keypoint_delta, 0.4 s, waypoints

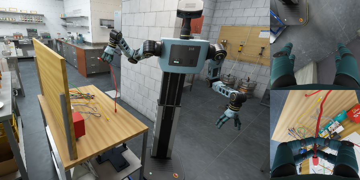R -208 257 1080, -35 93 -5, -17 -12 -98, 0, tips 19 -6 108, 19 7 109, -19 9 109, -19 -9 109. L 675 588 835, 0 100 1, 100 0 -6, 112, tips 19 66 131, 19 -66 131, -19 -66 131, -19 66 131. Base. Camera 1540, 2 39 92, 100 -5 0

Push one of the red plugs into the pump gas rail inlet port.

R501499505499501500499501500t500514487i500479478m500478477r500523478 L501499504499500499499500499t500500500r500500500 B518499500
